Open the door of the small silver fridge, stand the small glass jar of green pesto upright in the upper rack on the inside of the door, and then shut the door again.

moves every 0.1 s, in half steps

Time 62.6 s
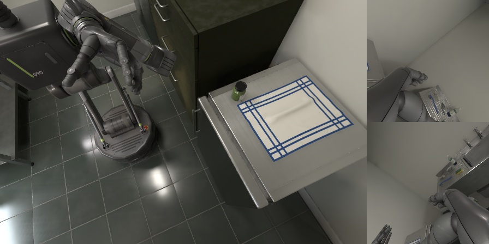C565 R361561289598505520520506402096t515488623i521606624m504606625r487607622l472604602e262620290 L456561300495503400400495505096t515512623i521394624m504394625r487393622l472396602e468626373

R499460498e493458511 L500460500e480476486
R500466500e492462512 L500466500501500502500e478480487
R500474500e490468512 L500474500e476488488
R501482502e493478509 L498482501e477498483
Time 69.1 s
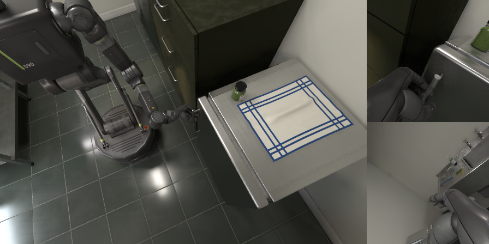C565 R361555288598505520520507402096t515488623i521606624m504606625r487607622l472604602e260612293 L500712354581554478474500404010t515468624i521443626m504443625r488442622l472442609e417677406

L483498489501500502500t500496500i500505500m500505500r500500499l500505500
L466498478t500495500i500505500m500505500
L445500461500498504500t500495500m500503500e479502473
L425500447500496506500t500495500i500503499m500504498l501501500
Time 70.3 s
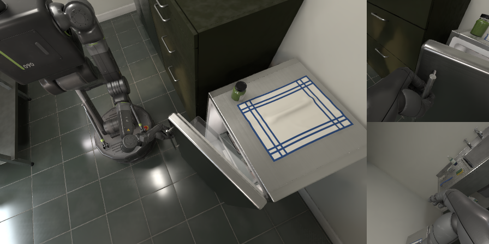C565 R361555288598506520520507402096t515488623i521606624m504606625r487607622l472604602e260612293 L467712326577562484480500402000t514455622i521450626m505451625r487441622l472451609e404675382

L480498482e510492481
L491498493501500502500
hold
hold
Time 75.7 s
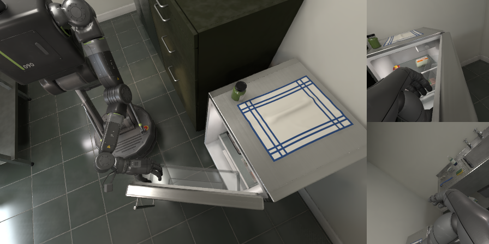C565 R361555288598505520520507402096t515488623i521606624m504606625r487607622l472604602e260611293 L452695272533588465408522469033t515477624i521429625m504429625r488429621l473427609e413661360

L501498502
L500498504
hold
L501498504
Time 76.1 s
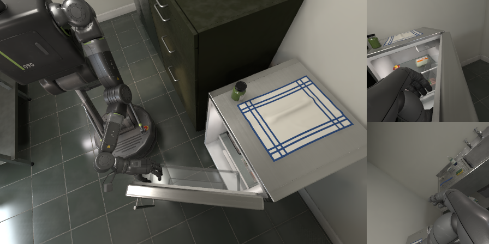C565 R361555288598505520520507402096t515488623i521606624m504606625r487607622l472604602e260612293 L452695272533588465408522469033t515477624i521429625m504429625r488429621l473427609e413661360

hold
hold
L521484511500498500500t500503500i500497500m500497500r500497500l500496500
L544470522500496500500t500509500i500491500m500491500r500491500l500491500
L573454535500494500500t500514500i500486500m500486500r500487500l500486500
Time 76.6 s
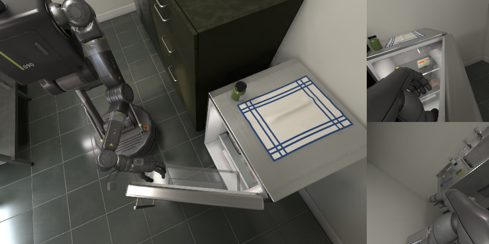C565 R361555288598505520520507402096t515488623i521606624m504606625r487607622l472604602e260612293 L457692274533588466408522467044t515482624i521424626m504424625r488423621l473421610e415661361

L586446543500492500500t500517500i500483500m500483500r500485500l501488500
L596438545500492500500t500516500i500485500m500485500r500484500l501489498
L596436545500492500500m500490500l500493498
L598434547500490500500l499494498e560482518
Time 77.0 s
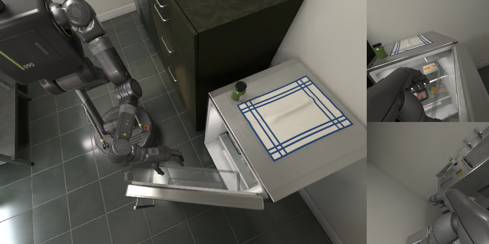C565 R361555288598505520520507402096t515488623i521606624m504606625r487607622l472604602e260612293 L473682281535588467410522463077t515499624i521407626m504407626r488407622l473408608e424661365

L597436547500490500500
L600436550500490500500
L596440552500490500500
L596442558500490500500
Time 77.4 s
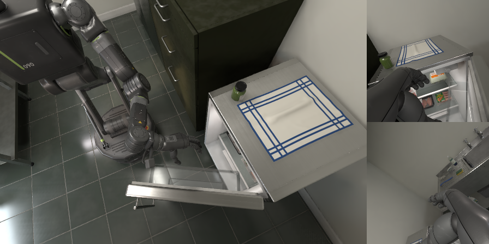C565 R361555288598505520520507402096t515488623i521606624m504606625r487607622l472604602e260611293 L491671290537588470412522457080t515501624i521406626m504406625r488405621l472405607e435657368

L592444564500490500500
L590446569500490500500e552480532
L587448574500490500500e551480534
L585454579499490498500e549482539
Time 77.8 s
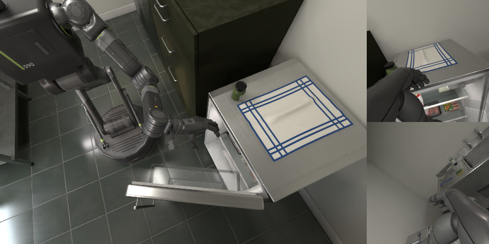C565 R361555288598506520520507402096t515488623i521606624m504606625r487607622l472604602e260611293 L511660305538588473415521451080t515501624i521406626m504406625r488405621l472405607e445653374

L581458585499490498500
L577464591500490500500
L574468596500488500500
L569472600500488500500
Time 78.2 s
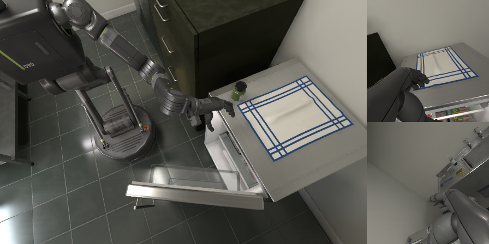C565 R361555288598506520520507402096t515488623i521606624m504606625r487607622l472604602e260611293 L526653322540588475419521445080t515501624i521406626m504406625r488405621l472405607e452651383

L566474603500488500500
L559480606500490500500e530492568
L554484610501490497500
L550488616502490499500
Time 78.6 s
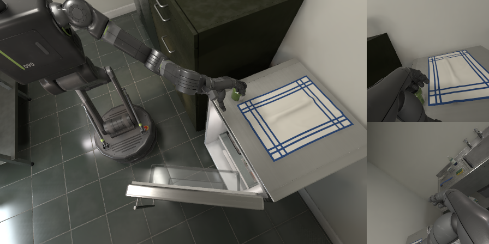C565 R361555288598506520520507402096t515488623i521606624m504606625r487607622l472604602e260611293 L538650342542588478423522440080t515501624i521406626m504406625r488405621l472405607e458649395

L546490613500490500500
L544492612500490500500
L539494605500490500500
L530496585500492500500
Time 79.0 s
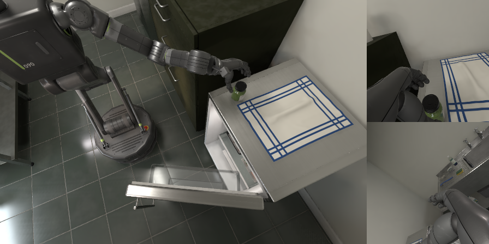C565 R361555288598506520520507402096t515488623i521606624m504606625r487607622l472604602e260612293 L546649363543588480427521435080t515501624i521406626m504406625r488405621l472405607e460649408

L520496561
L509498531502498499500e503496525
L502496512
hold
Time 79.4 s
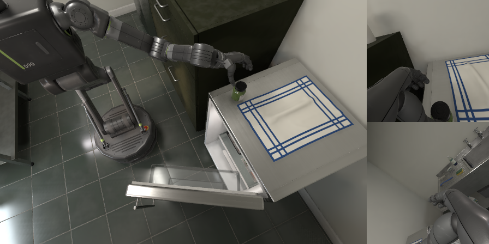C565 R361555288598506520520507402096t515488623i521606624m504606625r487607622l472604602e260612293 L549649369544588481428522434080t515501624i521406626m504406625r488405621l472405607e460648413

L497498499
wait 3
L496498500
hold
L496496500
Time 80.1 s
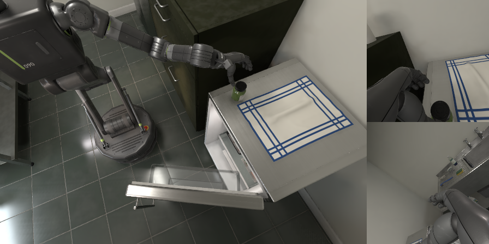C565 R361555288598506520520507402096t515488623i521606624m504606625r487607622l472604602e260611293 L548649369544588482428522434080t515501624i521406626m504406625r488405621l472405607e460649413

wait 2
L497498499
L499508498t500494500i500504500m500505500r500505500l500504502
L504528494
L507550491t500494500i500504500m500505500r500505500
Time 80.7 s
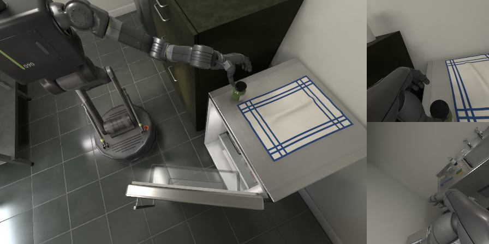C565 R361555288598506520520507402096t515488623i521606624m504606625r487607622l472604602e260611293 L548650369544588482428522434075t515498624i521408626m504408625r488408621l472407608e460649413

L510562488t500498500i499500500m501500500r500503500l500503501
L511560489t500493500i500503500m500502500
L509550490t500499500i500502500
L504532494t500496500
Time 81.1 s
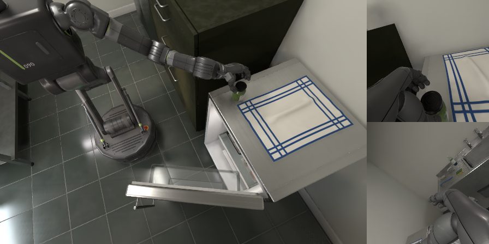C565 R361555288598506520520507402096t515488623i521606624m504606625r487607622l472604602e260611293 L551663367543588482428522434065t515492624i521412626m504412626r488412621l472410609e457652411

Lt500502500i500501500
L498502501
hold
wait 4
L499494498
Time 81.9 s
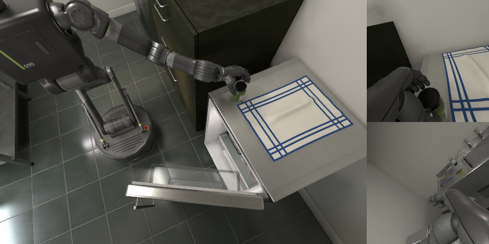C565 R361555288598506520520507402096t515488623i521606624m504606625r487607622l472604602e260611293 L551665366543588482428522434066t515493624i521413626m504412626r488412621l472410609e457653411

hold
L498496501
hold
hold
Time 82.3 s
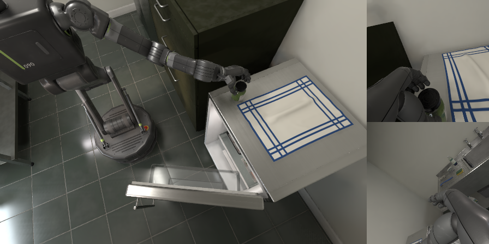C565 R361555288598506520520507402096t515488623i521606624m504606625r487607622l472604602e260611293 L551665366543588482428522434066t515493624i521413626m504412626r488412621l472410609e457653411

Lt500497500i500502500m500503500r500503500l500503500
Lt500491500i500508500m500508500r500508500l500509500
Lt500488500i500511500m500512500r500512500l500512500
Lt500488500i500512500m500512500r500512500l500511500
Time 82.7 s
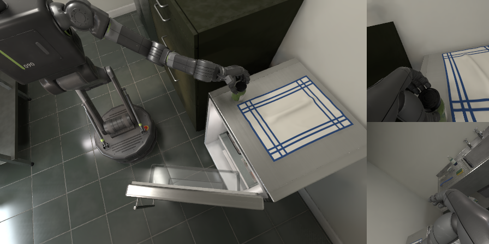C565 R361555288598506520520507402096t515488623i521606624m504606625r487607622l472604602e260611293 L551665366544588482428522434052t515486624i521420626m504420626r488419622l472419609e457653411

Lt500499500i500512500m500513500r500512500l500512500
Lt500499500i500502500m500500499r500505500l500503500
Lt501485497i500506498m500501498
Lt502467492i499511497m500502498
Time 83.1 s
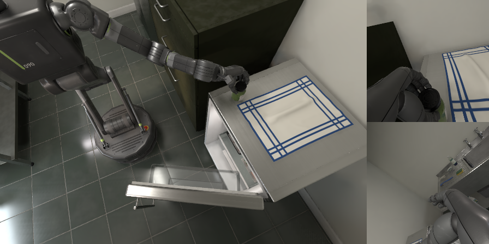C565 R361555288598506520520507402096t515488623i521606624m504606625r487607622l472604602e260611293 L551665366543588482428522434044t516483624i521424625m504424625r488428622l472427609e457653411

L497494497t503461488i499518495m501508497
L490472491499502498500t502465490i499520496m501510498
L479450482t503465489i499524495m501514497r500503500l500503500e509490497
L456440461499506498500m500515497
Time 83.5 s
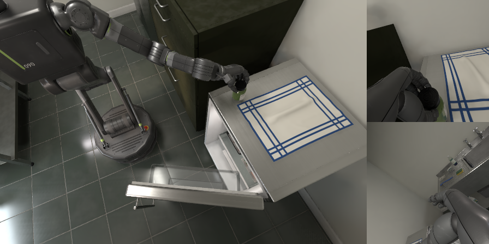C565 R362555288598506520520507402096t515488623i521606624m504606625r487607622l472604602e260612293 L549660364544588481427522435041t515480624i521424626m504424625r488430622l472428609e457652410

L433446440500510500500t504465488
L416466423500516500500t504464488
L411482416500518500500
L408494415500520500500e479520473
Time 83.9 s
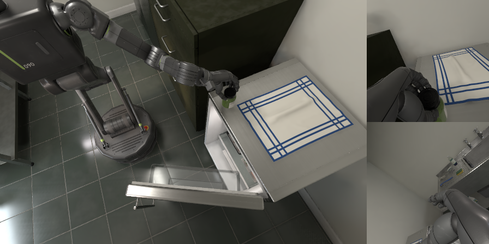C565 R361555288598506520520507402096t515488623i521606624m504606625r487607622l472604602e260612293 L534655349541588477421522442041t515481624i521425626m503425626r488431622l472429609e455654406

L408496415500520500500e481516471
L409500416500520500500e478516470
L407506417500520500500e475520467
L408514419500520500500e471522468
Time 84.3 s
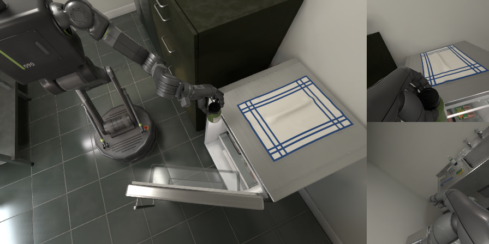C565 R361555288598506520520507402096t515488623i521606624m504606625r487607622l472604602e260611293 L516656333538588472414522453041t515481624i521425626m503425626r488431622l472429609e451658400

L407522422500520500500e467524469
L407530423498520501500e464524473
L409536427498520501500e463524475
L410540431500520500500e462522478
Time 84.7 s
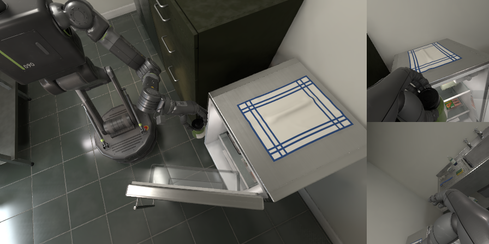C565 R361555288598506520520507402096t515488623i521606624m504606625r487607622l472604602e260612293 L499663318534588467409522465041t515481624i521425626m503425626r488431622l472429609e445662394

L408540432500520500500e461522476
L410540429500520500500e461520474
L410542429500520500500e460518472
L410544429500520500500e460514472
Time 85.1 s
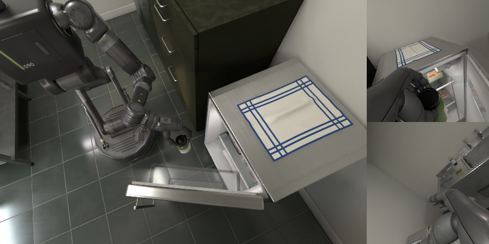C565 R361555288598506520520507402096t515488623i521606624m504606625r487607622l472604602e260612293 L482671304530588463405522477041t515481624i521425626m503425626r488431622l472429609e437666389

L411544428498520501500
L419548426498518501500
L426554423498514501500
L437560421500510500500e465498451
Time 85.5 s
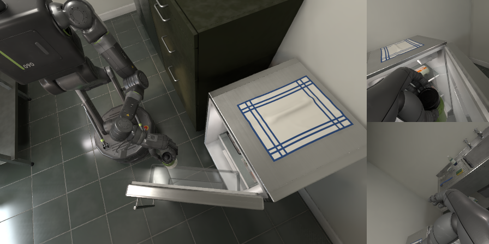C565 R361555288598506520520507402096t515488623i521606624m504606625r487607622l472604602e260611293 L466682289525588460403522487041t515481624i521425626m503425626r488431622l472429609e429668383

L446560424e483486449
L464550439e493482453
L478536457
L490516480
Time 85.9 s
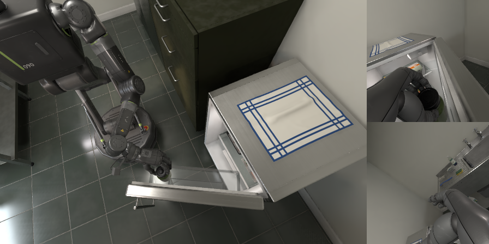C565 R361555288598505520520507402096t515488623i521606624m504606625r487607622l472604602e260611293 L460691279525588460403522488041t515481624i521425626m503425626r488431622l472429609e425666374

hold
L499496503
hold
hold
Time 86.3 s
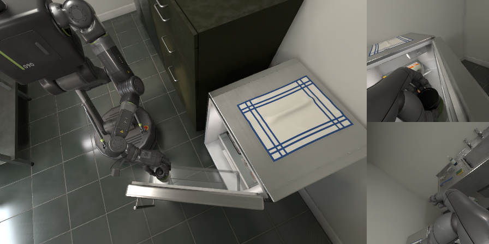C565 R361555288598505520520507402096t515488623i521606624m504606625r487607622l472604602e260611293 L459692278525588459403522488041t515481624i521425626m503425626r488431622l472429609e425666373

hold
hold
L501496504
hold
hold
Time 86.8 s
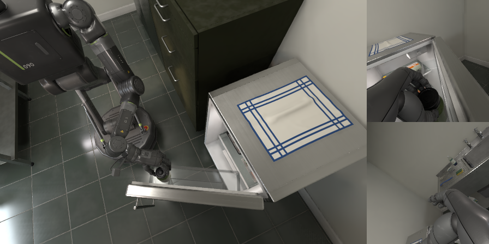C565 R361555288598505520520507402096t515488623i521606624m504606625r487607622l472604602e260611293 L460692278525588459403522488041t515481624i521425626m503425626r488431622l472429609e425666374

L501498502
hold
L501496502
L501506502
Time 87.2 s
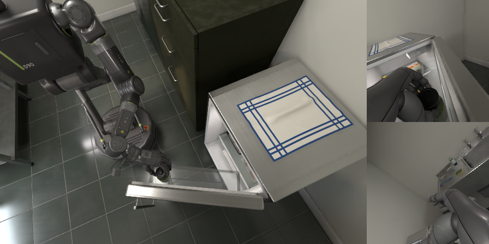C565 R361555288598505520520507402096t515488623i521606624m504606625r487607622l472604602e260611293 L460692278525588459403522489041t515481624i521425626m503425626r488431622l472429609e425666374

L501524502
L499550503
L499566503
L499574503
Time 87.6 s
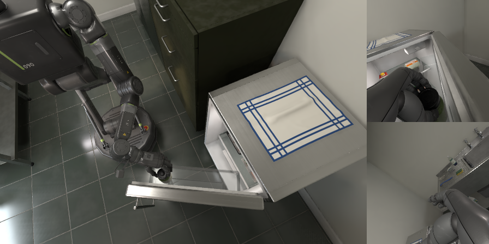C565 R361555288598505520520507402096t515488623i521606624m504606625r487607622l472604602e260611293 L460702278525588459403522488041t515481624i521425626m503425626r488431622l472429609e423667374

L501574504
L499562503
L499544503
L499524503
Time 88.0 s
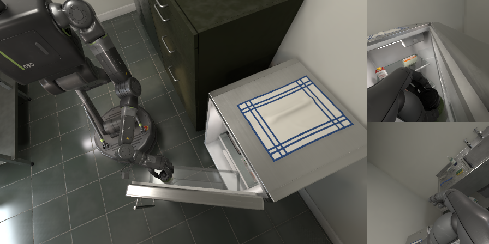C565 R361555288598505520520507402096t515488623i521606624m504606625r487607622l472604602e260611293 L460714278525588459403522488041t515481624i521425626m503425626r488431622l472429609e421667373

hold
L501500502
hold
L501500502
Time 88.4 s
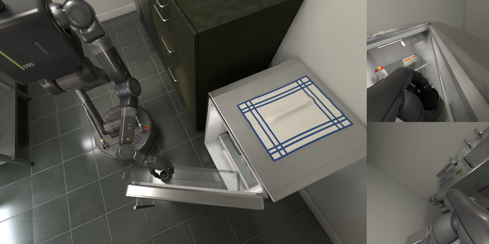C565 R361555288598505520520507402096t515488623i521606624m504606625r487607622l472604602e260611293 L460715278525588459403522488041t515481624i521424626m503425626r488431622l472429609e420667373

L499502503t502472492i500517496m501510497
Lt500490498i500506499m501504499
Lt500501500i500499500m500499500r500499500l500499500
Lt500501500r500498500l500498500
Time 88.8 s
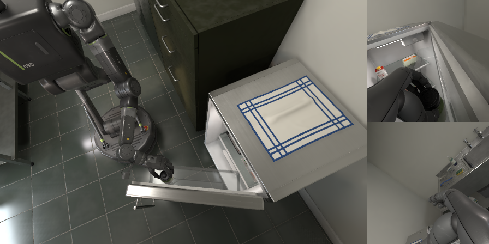C565 R361555288598505520520507402096t515488623i521606624m504606625r487607622l472604602e260612293 L460715278525588459403522488045t516482624i521422626m503423626r488431622l472429609e420667373

Lt500502500i499499500m500499500r500497500l500497500
Lt499502500i500499500m500498500r500497500l500497500
Lt499507500i500496500m500495500r500493500l500493500
Lt499512500i500490500m500489500r500487500l500486500
